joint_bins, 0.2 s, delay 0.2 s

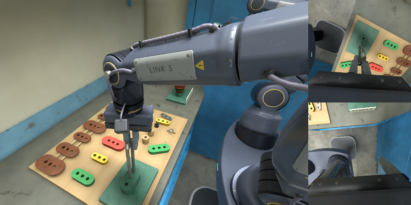R joints -3 -30 -3 113 -22 97 -2, 199 -320 289, 0 0 -100, 0 -100 0, 110. L joints -3 14 2 98 -22 71 -58, 428 247 187, 0 0 -100, 94 33 0, 9. Torso joints 500. Base. Camera 250 502 534, 34 -76 -56, -91 -42 2

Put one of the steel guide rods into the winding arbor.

128 128 128 128 128 128 128 255 128 129 128 130 128 125 129 1 128 128 128 128
